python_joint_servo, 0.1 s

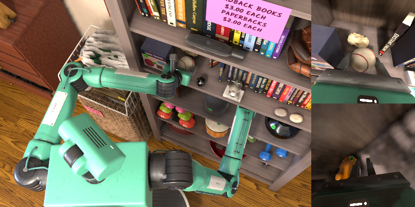R joints -1 27 25 99 30 -54 -146, 585 -604 844, 78 -20 -59, -55 -66 -51, 20. L joints 89 -13 -86 92 -145 83 80, 535 -301 1128, 74 -36 -57, -45 -90 -1, 71. Torso joints 664. Camera -176 -305 2335, 41 10 -91, -1 -99 -11
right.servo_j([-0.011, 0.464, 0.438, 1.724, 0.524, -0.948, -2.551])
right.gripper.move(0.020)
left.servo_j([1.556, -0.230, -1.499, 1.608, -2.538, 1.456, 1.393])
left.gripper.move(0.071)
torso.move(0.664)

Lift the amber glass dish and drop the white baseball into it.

right.servo_j([-0.010, 0.467, 0.438, 1.720, 0.538, -0.948, -2.553])
left.servo_j([1.556, -0.230, -1.499, 1.608, -2.539, 1.456, 1.394])
left.gripper.move(0.062)
